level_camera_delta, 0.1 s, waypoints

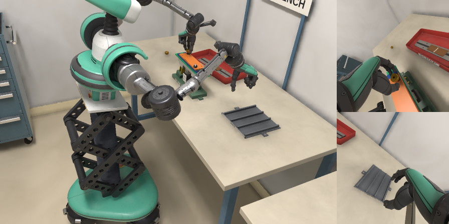R 327 676 1138, 1 100 0, 91 -1 40, 65, tips 15 6 125, 24 86 126, 6 87 125, -10 40 66, -21 39 59. L 128 706 1569, 1 100 0, 31 -1 -95, 33, tips 15 -23 124, 24 -71 126, 6 -71 125, -10 -40 66, -21 -39 59. Base. Camera 1750, 1 58 81, 100 -2 0

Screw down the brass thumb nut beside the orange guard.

R499499500500500500501t500499500i500500500m500500500r500500500l500500499 L499501500501502501498t500498500i500503500m500501500r500500499l500500500 B501500500
